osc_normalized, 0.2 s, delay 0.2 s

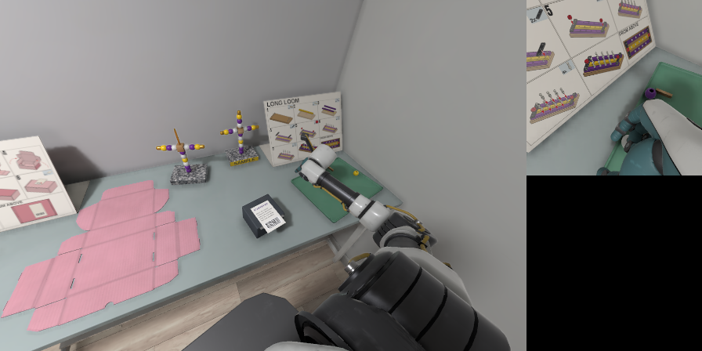R 482 -572 70, 48 23 -85, 15 -97 -17, 22, tips 15 21 124, 15 73 125, 6 43 74, -10 41 65, -21 39 59. Base. Head -35 41. Camera 91 -55 628, 57 -43 -70, -58 -81 4

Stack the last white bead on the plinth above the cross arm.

[-0.047, -0.070, -0.017, -0.067, 0.012, 0.013, 0.54, 0.000, 0.000, 0.000, 0.000, 0.000, 0.000, 0.000, 0.000, 0.000, 0.000, 0.000, 0.000, 0.000, 0.000, 0.000, 0.000, 0.000, 0.000, 0.000, 0.000]
